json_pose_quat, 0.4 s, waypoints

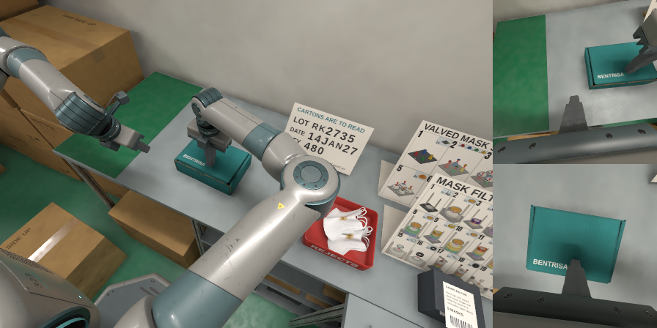R 609 -55 94, 1 4 -100, 4 -100 -4, 0. L 511 129 153, 44 3 -90, 7 -100 0, 0. Base. Camera 213 -359 750, 55 23 -80, 47 -88 7
{"right": {"position": [0.609, -0.055, 0.094], "rotation": [0.021, -1.000, -0.022, -0.004], "gripper": 0.000}, "left": {"position": [0.511, 0.129, 0.153], "rotation": [0.007, -0.974, -0.035, -0.225], "gripper": 0.000}, "base": [0.000, 0.000, 0.000]}

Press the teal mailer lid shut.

{"right": {"position": [0.601, -0.056, 0.065], "rotation": [0.024, -0.999, -0.022, 0.000]}, "left": {"position": [0.512, 0.129, 0.153], "rotation": [0.011, -0.974, -0.036, -0.224]}, "base": [0.000, 0.000, 0.001]}
